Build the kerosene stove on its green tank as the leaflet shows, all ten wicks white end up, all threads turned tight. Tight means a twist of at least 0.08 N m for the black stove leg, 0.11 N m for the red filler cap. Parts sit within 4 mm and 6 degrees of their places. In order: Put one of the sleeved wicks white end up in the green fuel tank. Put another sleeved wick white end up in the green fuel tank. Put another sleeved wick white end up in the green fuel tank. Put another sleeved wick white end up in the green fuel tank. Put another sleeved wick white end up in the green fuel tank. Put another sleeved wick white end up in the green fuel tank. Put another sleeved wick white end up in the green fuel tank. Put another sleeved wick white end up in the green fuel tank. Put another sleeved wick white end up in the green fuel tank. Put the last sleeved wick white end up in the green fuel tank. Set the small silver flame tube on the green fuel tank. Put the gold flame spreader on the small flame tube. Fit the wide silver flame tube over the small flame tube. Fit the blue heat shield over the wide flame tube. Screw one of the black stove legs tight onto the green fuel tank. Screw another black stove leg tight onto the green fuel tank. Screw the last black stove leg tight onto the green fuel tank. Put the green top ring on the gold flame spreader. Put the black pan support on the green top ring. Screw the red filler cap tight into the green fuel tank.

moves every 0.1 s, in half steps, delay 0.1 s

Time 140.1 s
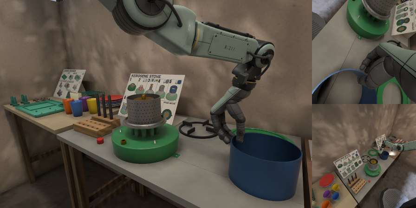C514 R561558381523594475437534570017t520537649i527573650m506573650r484573646e495470345

Rt500504500i500495500m500495500r500495500
Rt500504500i500495500m500495500r500495500
Rt500504500i500494500m500495500r500495500
Rt500504500i500495500m500495500r500495500
Rt500504500i500498500
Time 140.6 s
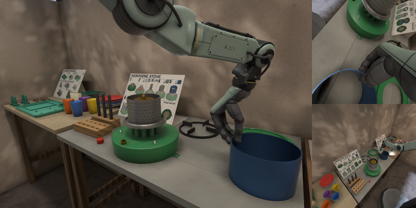C514 R561558381523594475437534570003t520543649i527565650m506566650r484566646e495470345

Rt500501500i500497499m499500500r500497500
Rt501511496i499492497m500498498r500496500
Rt502521492i499487495m500495497
Rt503527489i499483493m501492496
hold
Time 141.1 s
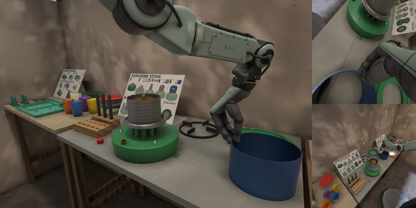C514 R561558381523594475437534570000t520545648i527563650m505563650r484560646e495470345

Ri499483492
hold
R500496500i497483493
R500492500
R500480500
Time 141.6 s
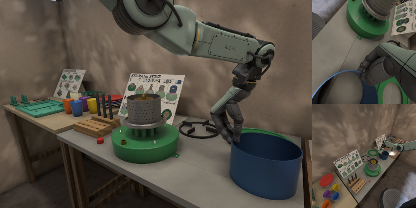C514 R561558381523594475437534570000t520546648i530561650m506563649r484559646e495470344

R500464500500502500500
R500436500498508501500
R500410500497512500500
R501398502499514498500
R500398503497516500500
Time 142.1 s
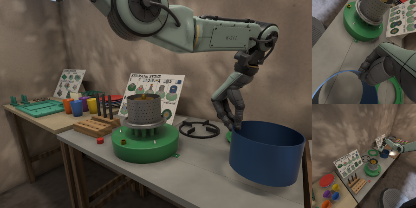C514 R561544381521594474440533573000t519546648i527562650m506563650r484559646e492473343

R498396507497518500500
R494398515497518500500
R481408531497520500500
R470420549497522500500
R458442569497522500500
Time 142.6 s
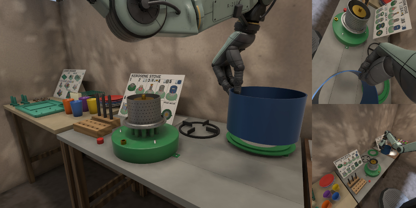C514 R560519383518594471452534581000t519546648i527562650m506563650r484559646e492473344

R451460580497522500500
R446474583498520501500
R446478583500518500500
R442478579500518500500
R437478575500520500500
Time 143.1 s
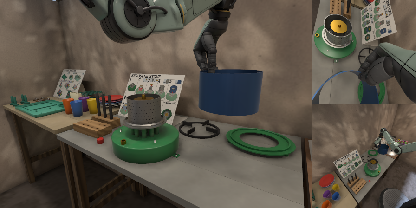C514 R545506406510594468471534589000t519546648i527562650m506563650r484559646e486473354

R432480575499520498500
R428480570499520498500
R424478565500518500500
R422476559500518500500t504527489i499485493m500492496
R418478555500520500500
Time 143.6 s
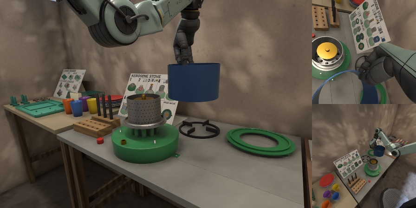C514 R528501424505594466487534593000t519546648i527562650m506563650r484559646e477475364

R415478550498520501500
R412480547497518500500
R414482546497518500500
R417492543498518501500
R426506538500516500500
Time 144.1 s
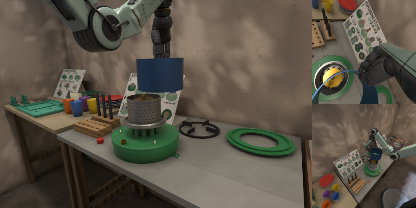C514 R502495440498594466505534594000t520546648i529562650m505563650r484559646e465477371

R453522524500510500500
R482528509
R498518501
hold
hold
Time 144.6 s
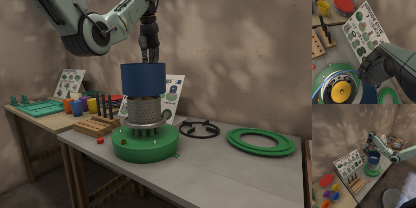C514 R491500446496594466513534593000t520546648i529562650m505563650r484559646e458479371

hold
hold
R500498500497500500500
R498504497
R493514495
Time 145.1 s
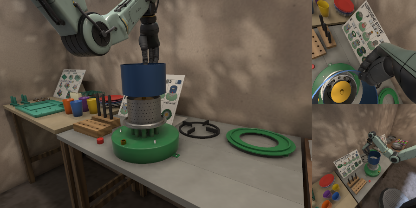C514 R491500446495594467513534593000t520546648i529562650m505563649r484559646e458479371

R493530495
R495546497
R499556498t504526489i497483493
R502560499
R502560499
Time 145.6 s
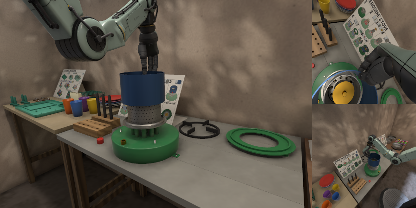C514 R490509445496594466513534593000t520546648i529562650m505563649r484559646e456483368

R499560498
R499552498
R499540498i501484493
R500528500
R500516500
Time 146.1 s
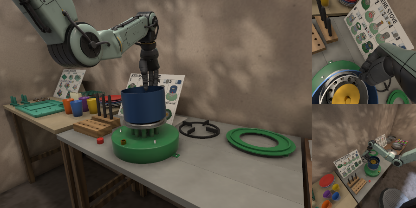C514 R490526444495594466513535593000t519546648i525562650m505563649r484559646e453486363

R500506500
hold
hold
R500502500
R499496498
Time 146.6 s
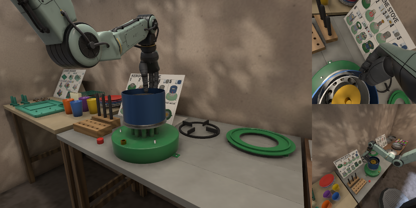C514 R490527445496594466513534593000t519546648i526561650m505562649r484559646e453486363

R499490498
R500486500
R500488500
hold
hold
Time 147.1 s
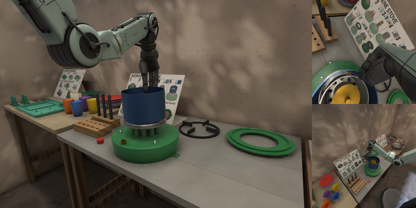C514 R490525445496594466513534593000t519546648i526562650m505563649r484559646e453486363

hold
R502506503
R504514505
R502514503
R500508500
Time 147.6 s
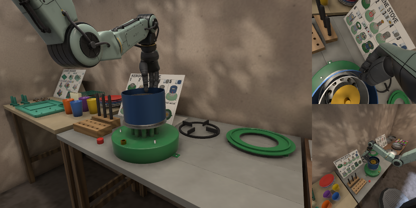C514 R490527445496594466513534593000t519546648i526562650m505563649r484559646e454486364

R499504498
hold
hold
hold
R500498500500500500500t502514495i500492497m501497498
Rt500499500i500499500m500499500
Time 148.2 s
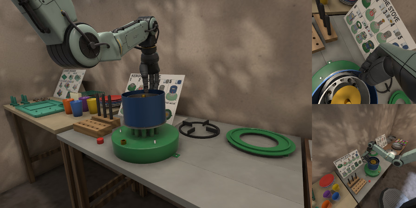C514 R490529445496594466513534593000t519546648i526562650m505563649r484559646e453486363

R500496500i500501500m500501500r500501500
R501494502
R500494503t500500499i500501500m500501500r500502500
R500490503m500501500r500502500
R501482502t500496500i499507501m500505500r500506500
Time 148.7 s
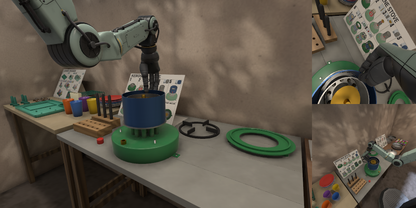C514 R491528446495594466513534593002t519543649i526564651m505564650r484560646e454486364

R501474502t501493500i500509499m500508500r500508500
R500472500t501495500i501507499r500512500
R500472500t500499500r500508500
Rt500502500i501501500
R500494500
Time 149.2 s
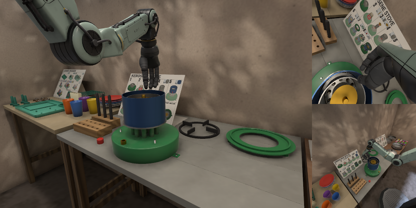C514 R491521446496594466513534593015t519537648i526572650m505572650r484572646e454485365

hold
hold
hold
Rt500495502i500508502m501497497r500499499
Rt499479504i498525504m501484483r501488491
Rt500464502i495537501m502479462r502476470
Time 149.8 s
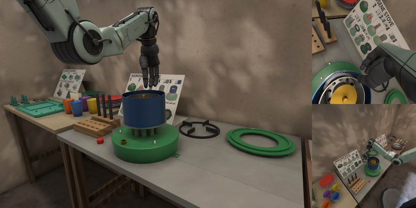C514 R491520446495594466513534593018t519536649i527577651m505570647r484572645e455484366

Rt501460498i494538497m502487452r502478451
Rt501468496i495528495m501498462r501490452
Rt500481496m501501479r501499470
Rr500500489
Rr500500493
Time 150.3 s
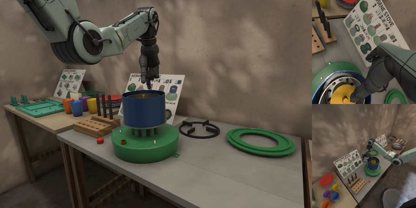C514 R491520446496594466513534593081t520488648i520625649m508553591r487548585e455484366

R498502501t500506501i500499500
R486502508501498502500t500510501i500495501
R469504519503494500500t500512501i500493501
R445508536507488499500t500511500i500491501
R423512551512484498500t500511500i500490500
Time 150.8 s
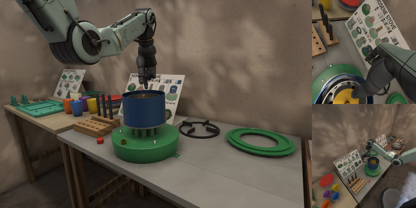C514 R486521449496595468510533594067t519499649i520618650m508552590r486548580e453485366

R414512556512484498500t500511500i500490500
R412512557513482500500t500511500i500490500
R411514558514482502500t500511500i500490500
R411514558512482503500t500511500i500489500
R414512558512482503500t500510500i500489500
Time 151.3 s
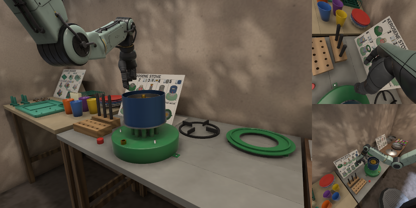C514 R462525465501598478494522597042t519516649i520601650m508552590r486548580e444485369

R414512558514482502500t500508500i500489500
R412512560514484502500t500501500i500495500
R412512560512484503500t500502500i500495500
R414512558514482504500t500500499i500498500
R414512558514482504500t501509499i501490499m500500498r500501498
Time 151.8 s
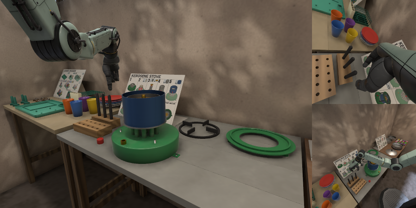C514 R438529482503599489477512597028t519524649i520589650m508552589r486548580e436482376

R415514557514482504500t500501500i499498500m500501500r500501500
R421512555514484504500t500504500i500495499m499500500r500500499
R441508542511488504500t499497501i499503501m500500501r500500501
R461504525508492504500m500500501
R482502512t500498500r500500501
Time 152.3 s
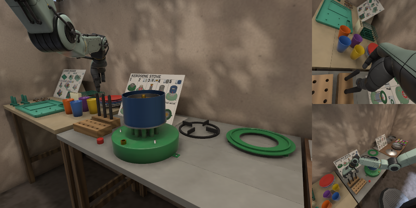C514 R418532496500600498463502593022t519527649i520585650m508552589r486549579e430475385

Rt500499500
hold
hold
R502526503t500502500i500496500
R501548504t500506500i500493500
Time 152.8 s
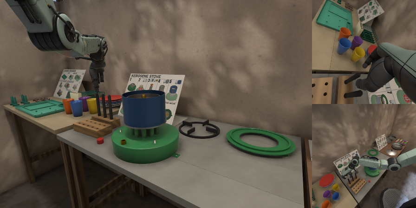C514 R417532497500600500462500593025t519525649i520587650m508552590r486549580e429474385

R501544502i501493500
R500528500t500505500i501493500
R500514500t500504500i501493500
Rt500504500i501493500
Rt500504500i501493500
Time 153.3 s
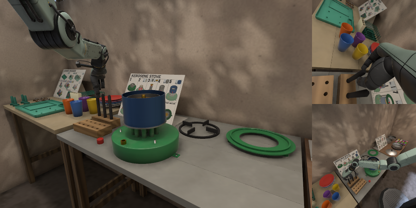C514 R417541498500600500462500593012t519533649i521576651m508552590r486549580e429473387

Rt500505500i501493500
Rt500505500i501493500
Rt500505500
Rt501505498i501493497m500500499r500500499
Rt501511496i502488495m500500496r500500496
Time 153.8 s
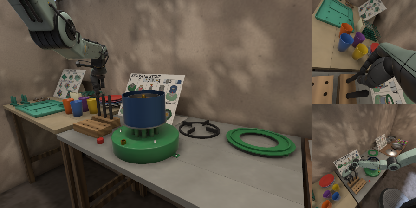C514 R417541498500600500462500593005t519537649i522569652m508552590r486549580e429473387

Rt501516495i502484494
Rm500500496r500500496
Rm500500496r500500497
R502496499t502515496m500500496r500500497
R502482499m500500496r500501497
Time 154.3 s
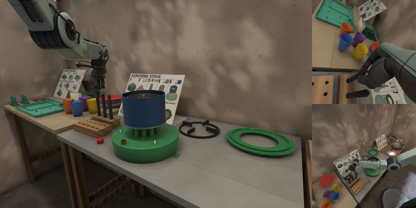C514 R417541498500600500462500593003t519538648i522568650m508553583r486549574e429473387

R500466500
R500446500m500500496r500501497
R509434498500498500500
R543444496499490498500m500500497r500501497
R579464493499482498500m500501498
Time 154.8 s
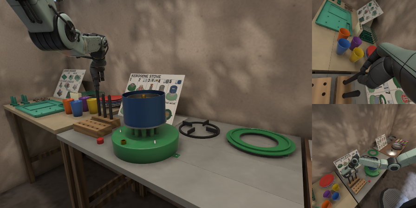C514 R417530498500600500462499592003t519538648i522568650m508553578r486550570e430474386

R601478492498478501500
R608486491498478501500
R607486490500478500500
R604486486500476500500m500500499r500501499
R602486480498476501500
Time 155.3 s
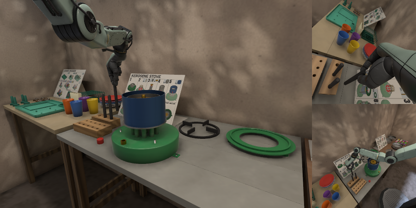C514 R446524495500600501443500582004t519538648i522568651m508554577r486551568e444468389

R603486475498476501500
R601486463500476500500
R595484453500474500500
R586486442497474500500
R580484434499476498500
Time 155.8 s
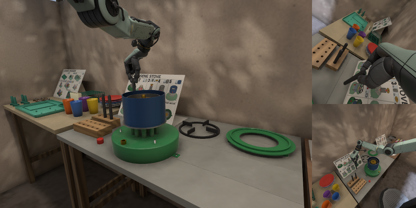C514 R473520485500600501424499566004t519538648i522568651m508554576r486552567e461458392

R572486427500476500500
R569488420497476500500
R563488415497476500500
R557488411497476500500
R556488410497476500500
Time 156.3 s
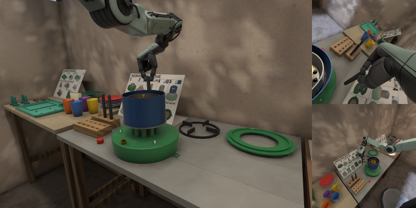C514 R493516464500600501411499546004t519538648i522568651m508554576r486552567e473460384

R554492414497478500500
R544510430497482500500
R531528450496488501500
R514538473496494501500
R502534493t503515495
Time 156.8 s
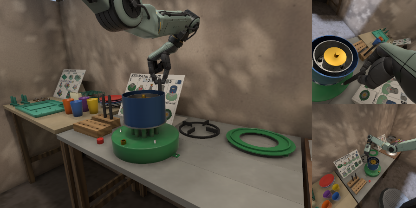C514 R505519445499600501405499531004t519538648i522568651m508554576r486552567e479463375

R499518498
R500504500
hold
hold
R496502501
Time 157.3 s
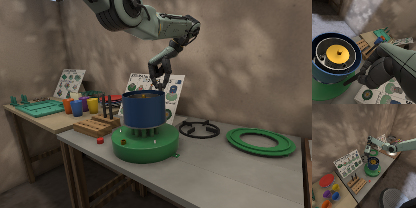C514 R505522444500600500405500531004t519538648i522568651m508554576r486552567e479463375

R491504505
R490506503
R491506502
R496508501
R498510501
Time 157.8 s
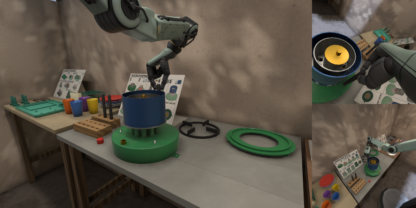C514 R503524445500600500405500531004t520538648i522568651m508554576r486552567e478464375

R500510500
R500510500
hold
hold
hold
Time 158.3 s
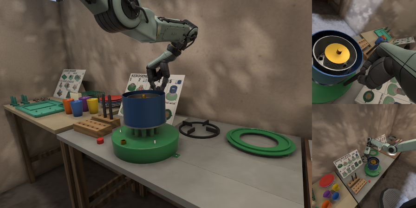C514 R503526445500600500405500531004t520538648i522568651m508554576r486552567e478464376

R503504498
R506508498
R509506498
R509502498502506499500
R504502499500518497500
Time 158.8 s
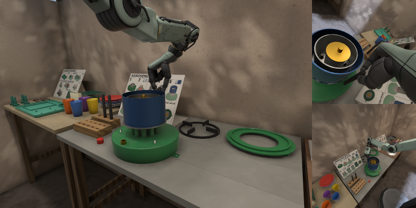C514 R504527445500600500405500531004t519538648i522568651m508554576r486552567e479463376

R503502498499530498500
R504502499500536500500
R504502499500536500500
R503502498502536499500
R503502498502536499500
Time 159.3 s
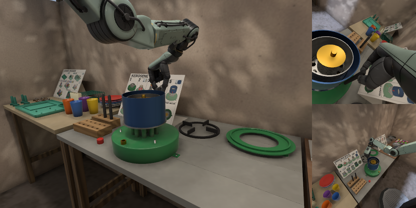C514 R504527445500600500416500554004t520538648i522568651m508554576r486552567e475472369

R503502498500536500500
R503502498500536500500
R503502498500536500500
R503502498500536500500
R503502498500536500500
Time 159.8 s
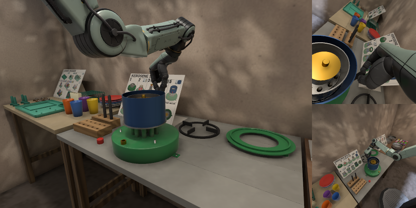C514 R505527445500600500439500579004t519538648i522568651m508554576r486552567e469481361

R502502496500534500500
R502502496500520497500
hold
R502502499500502500500
hold
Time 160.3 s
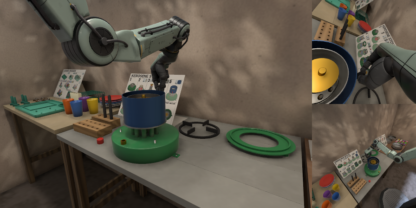C514 R505527445501600501458500591004t519538648i522568651m508554576r486552567e465485357

hold
R500494497t502511498i502488496
R500490497499498498500t501504500i501496499
R502490499499492498500t500499500i500500499
R502492499500488500500i500500499
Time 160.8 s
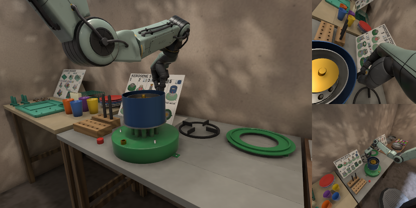C514 R505527445500600500458500591004t520538649i522569651m508554576r486552567e465485357

R500496497500478500500t500499499
R499500498500468500500t500499500i500499500
R500500500498462501500t500497500i500501500
R500500503498462501500t500497500i500502500
R496500521500464500500t500498500i500503500
